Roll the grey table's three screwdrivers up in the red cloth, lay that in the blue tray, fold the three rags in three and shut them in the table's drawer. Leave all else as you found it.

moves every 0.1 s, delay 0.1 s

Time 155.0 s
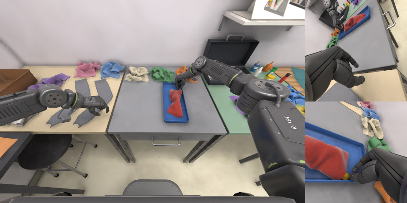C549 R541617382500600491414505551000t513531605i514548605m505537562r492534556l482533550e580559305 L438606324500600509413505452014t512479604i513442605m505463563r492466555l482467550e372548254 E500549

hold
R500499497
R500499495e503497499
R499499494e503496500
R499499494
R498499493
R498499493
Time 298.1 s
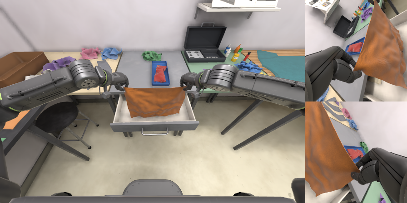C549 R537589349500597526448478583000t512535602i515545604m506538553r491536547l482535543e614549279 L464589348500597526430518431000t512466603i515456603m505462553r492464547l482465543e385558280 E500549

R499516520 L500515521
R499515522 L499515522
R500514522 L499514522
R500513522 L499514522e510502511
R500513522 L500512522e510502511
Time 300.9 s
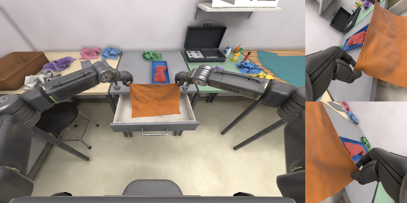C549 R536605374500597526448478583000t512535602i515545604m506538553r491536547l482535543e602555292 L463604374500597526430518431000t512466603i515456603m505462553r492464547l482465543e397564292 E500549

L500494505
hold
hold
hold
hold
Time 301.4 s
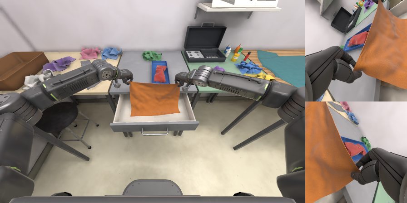C549 R536605374500597526448478583000t512535602i515545604m506538553r491536547l482535543e602555292 L463602376500597526430518431000t512466603i515456603m505462553r492464547l482465543e398563293 E500549

hold
R500499496 L500501493
R500499492 L501502486
R501499489 L501503481
R501499488 L501504478
R502499487 L501506478
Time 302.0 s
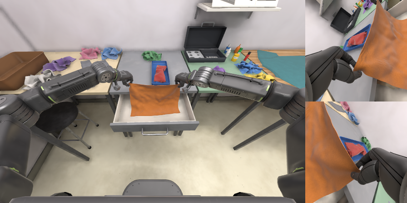C549 R536605372500597526448478583000t512535602i515545604m506538553r491536547l482535543e603555291 L464603372500597526430518431000t512466603i515456603m505462553r492464547l482465543e396563291 E500549

R501500486 L501507477
R501501485 L501509477
R500502483 L501510478
R500506482 L501513478
R500511480 L500516479
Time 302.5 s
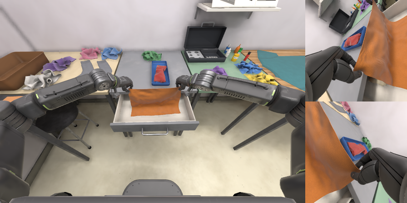C549 R537605366500597526448478583000t512535602i515545604m506538553r491536547l482535543e606556288 L464607364500597526430518431000t512466603i515456603m505462553r492464547l482465543e392565287 E500549

R500516480 L500518479
R500520479 L500519479
R500520479 L500519480
R501520479 L500519480
R500519479 L500518480
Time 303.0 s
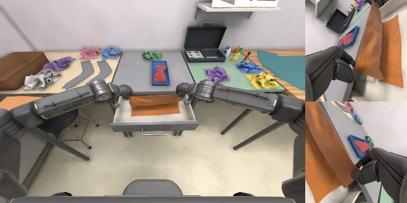C549 R537612358500597526448477583000t512535602i515545604m506538553r491536547l482535543e609560285 L464614356500597526430518431000t512466603i515456603m505462553r492464547l482465543e389569283 E500549

R500518479 L500517480
R500517480e504508493 L501516481
R500516481e505505493 L501515482
R500515482 L500515483
R500515483 L500514483
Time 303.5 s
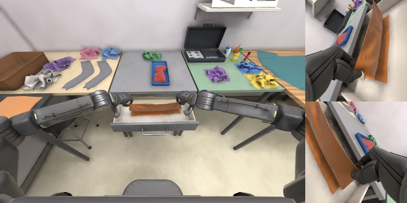C549 R537620351500597526448478583000t512535602i515545604m506538553r491536547l482535543e611564281 L464621348500597526430518431000t512466603i515456603m505462553r492464547l482465543e387572279 E500549

R500514484 L500513484
R500513485 L501512485
R500509489 L500508490
hold
hold
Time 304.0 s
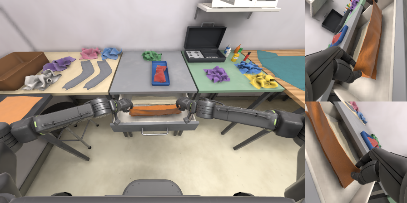C549 R537625345500597526448478583000t512535602i515545604m506538553r491536547l482535543e613567279 L464626343500597526430518431000t512466603i515456603m505462553r492464547l482465543e386575276 E500549

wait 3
R501504502 L500504501
R502508505 L500509504
R502512508 L500513506e505503505
R501514510 L499513508
R500514511 L500513510
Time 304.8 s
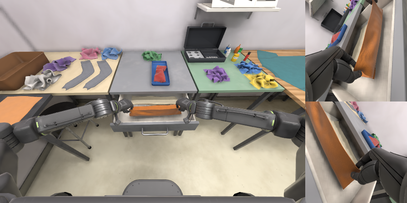C549 R538627346500597526448478583000t512535602i515545604m506538553r491536547l482535543e612568279 L464629344500597526430518431000t512466603i515456603m505462553r492464547l482465543e387576276 E500549

R500514513 L499512512
R500513515 L500512513
R500513516 L500512515
R500512517 L500511516
R500512517 L499511516
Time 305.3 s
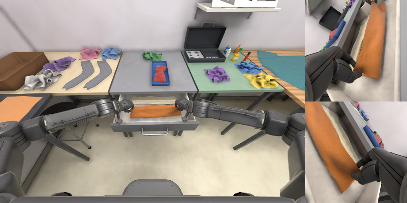C549 R538633352500597526448478583000t512535602i515545604m506538553r491536547l482535543e609571282 L464634349500597525430518431000t512466603i515456603m505462553r492464547l482465543e389578279 E500549

R500511517 L500510516
R499511517 L499510516
R500510517 L500509515
R499509516 L499508515
R500508515 L500507514
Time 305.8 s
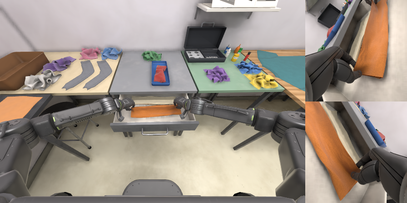C549 R537638359500597526448478583000t512535602i515545604m506538553r491536547l482535543e605573286 L464639356500597525430518431000t512466603i515456603m505462553r492464547l482465543e393579282 E500549

R499507513 L500506513
R500504509 L500503509
hold
hold
hold
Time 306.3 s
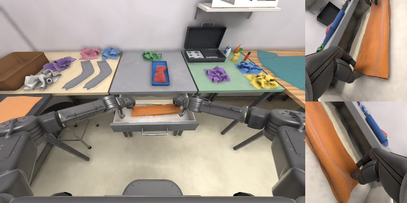C549 R537641364500597526448478583000t512535602i515545604m506538553r491536547l482535543e602574288 L464641360500597525430518431000t512466603i515456603m505462553r492464547l482465543e396580284 E500549

hold
Rt503516493i503484492 Lt502484492i502516492
Rt503519491i503481490 Lt503481491i503519491
R500499500t503516493i503484492m500500501r500500501l500500501 Lt503484492i502516492m500500501r500501501l500501501
Rt502506498i501493498m500500502r500500503l501498502 L500499500t501493498i500506498m500500502r500502503
R500498500t501491501i499507501m500498506r500498507l501499504 L500498500t501507501i499492501m500500505r500501505l501503504
R500498500t501489502i499509502m500499505r500499505l501498504 Lt500509502i498490502m500501508r500501507l500501504
R500497500t501487502i499511501l500500505 L500498500t501512502i498487502r500501505l500501503
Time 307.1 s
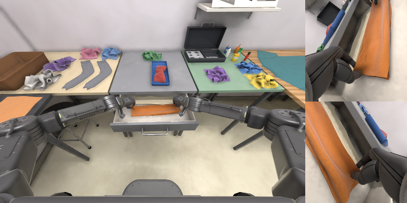C549 R537641365500597526448478583000t512533603i514547604m506537556r491534551l482533546e601574288 L464641361500597526430518431000t512467603i514454604m506463556r492465551l482467545e396580285 E500549

Rt500490501i499509501m500500502r500500502 L500498500t500509501r500501504l500500502
R500498500 L500498500t500506500m500500502
R500498500t500496500i500504500m500500502r500500502l500500501 L500498500t500505500i500496500l501500501
Rt500496500i500504500 L500498500l500500501
R500498500t500493500i500507500m499500502r500500501 L500498500t500507500i500493500l500500501
